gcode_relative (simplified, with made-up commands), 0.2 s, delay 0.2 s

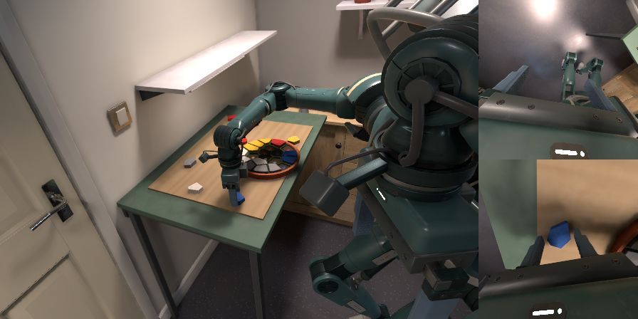R 454 -204 33, -1 0 -100, -15 -99 0, 58. L 284 306 347, 0 0 -100, 0 -100 0, 110. Base. Camera 423 489 626, 1 -83 -55, -99 6 -10

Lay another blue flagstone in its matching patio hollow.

T1 G91 G1 X0.1 Y0.1 Z-0.7 A0.0 B0.0 C0.0 S44.5
